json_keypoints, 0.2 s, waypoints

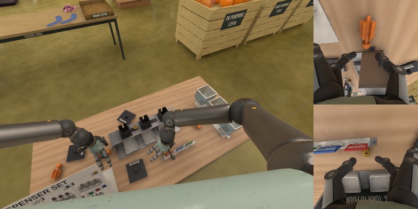R 375 -89 58, 0 0 -100, -33 94 0, 46, tips 0 -33 145, 23 98 133, 0 31 147, -23 99 132. L 414 263 73, 4 -20 -98, 99 16 0, 45, tips 0 33 145, 23 -102 129, 0 -31 146, -23 -99 132. Base. Camera 129 -8 864, 59 -7 -80, -12 -99 0
{"right": {"points": [375.2, -89.4, 177.7, 386.5, -120.5, 57.7, 364.4, -58.1, 57.7], "thumb": [0.0, -32.9, 144.5], "index": [23.0, 98.4, 132.9], "middle": [0.0, 31.0, 146.6], "ring": [-23.0, 99.3, 132.1]}, "left": {"points": [410.3, 287.5, 190.6, 446.8, 268.6, 73.2, 382.2, 258.0, 73.1], "thumb": [0.0, 32.6, 144.8], "index": [23.0, -102.4, 129.3], "middle": [0.0, -30.6, 146.2], "ring": [-23.0, -99.4, 132.1]}, "base": [0.0, 0.0, 0.000]}

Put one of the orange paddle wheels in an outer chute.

{"right": {"points": [375.0, -88.5, 175.0, 386.0, -118.6, 55.1, 364.7, -58.4, 55.0], "thumb": [0.0, -30.9, 144.5], "index": [23.0, 102.7, 128.6], "middle": [0.0, 28.0, 146.6], "ring": [-23.0, 102.3, 129.1]}, "left": {"points": [410.2, 288.4, 187.7, 445.4, 269.1, 70.3, 383.3, 259.0, 70.2], "thumb": [0.0, 29.6, 144.8], "index": [23.0, -102.2, 129.2], "middle": [0.0, -28.6, 146.2], "ring": [-23.0, -102.6, 128.9]}}
